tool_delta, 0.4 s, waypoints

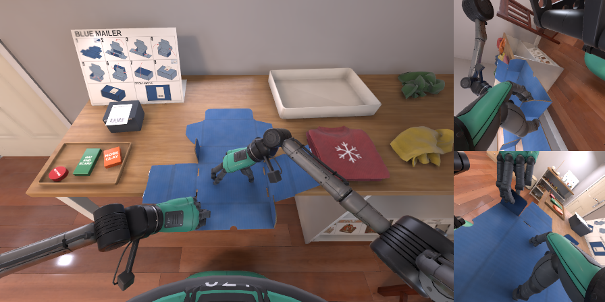R 20 571 327, -3 100 1, -100 -3 -2, 96, tips 15 -12 122, 24 106 124, 6 107 125, -10 40 66, -21 39 60. L -102 534 196, -1 86 51, -100 -1 0, 37, tips 15 -21 125, 24 -73 125, 6 -73 125, -10 -40 66, -21 -39 60. Base. Head 0 49. Camera 586, 0 79 62, 100 0 0

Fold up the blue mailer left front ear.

R502499516503502500500t500505501i500500500m498506501r500500500l500500500 L499501502500500500489t500494500i500505500m500505500r500500499l500500500 B500500500 E500499
